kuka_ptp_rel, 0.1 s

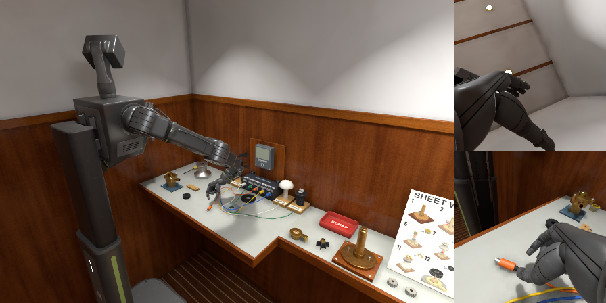R joints 55 34 -94 54 120 -81 -88, 394 -215 48, -48 -13 -87, -28 96 1, 14, tips 13 20 104, 13 58 105, 5 36 62, -9 34 55, -18 32 50. L joints -22 13 -10 135 12 48 -87, 353 201 488, 52 50 70, 6 79 -61, 81, tips 13 10 103, 18 -89 104, 3 -90 105, -11 -90 102, -24 -88 86. Torso joints 917. Base. Camera -415 -1002 731, 72 60 -35, 63 -78 -3

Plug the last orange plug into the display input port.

R: PTP_REL {A1 -1.01, A2 0.33, A3 -0.17, A4 0.37, A5 -0.40, A6 0.64, A7 -0.81}
R: GRIP(13.8)
